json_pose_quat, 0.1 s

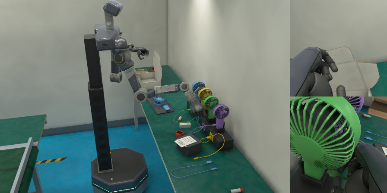R 579 -482 123, 44 -1 -90, 1 -100 2, 2, tips 19 35 107, 18 58 108, 6 45 62, -10 43 56, -22 42 50. L 351 349 305, 44 -16 -88, -87 -34 -36, 17, tips 17 -25 106, 17 -70 108, 6 -44 74, -10 -41 66, -21 -39 60. Base. Camera -95 -1991 1051, 16 89 -43, 98 -20 -4
{"right": {"position": [0.579, -0.482, 0.123], "rotation": [0.006, 0.974, 0.008, 0.224], "gripper": 0.002, "thumb": [0.019, 0.035, 0.107], "index": [0.018, 0.058, 0.108], "middle": [0.006, 0.045, 0.062], "ring": [-0.010, 0.043, 0.056], "little": [-0.022, 0.042, 0.050]}, "left": {"position": [0.351, 0.349, 0.305], "rotation": [0.064, -0.786, 0.569, -0.231], "gripper": 0.017, "thumb": [0.017, -0.025, 0.106], "index": [0.017, -0.070, 0.108], "middle": [0.006, -0.044, 0.074], "ring": [-0.010, -0.041, 0.066], "little": [-0.021, -0.039, 0.060]}, "base": [0.000, 0.000, 0.000]}

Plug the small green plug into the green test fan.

{"right": {"position": [0.582, -0.482, 0.123], "rotation": [0.007, 0.974, 0.008, 0.226], "gripper": 0.000, "thumb": [0.018, 0.040, 0.104], "index": [0.020, 0.051, 0.104]}, "left": {"ring": [-0.010, -0.040, 0.066]}}
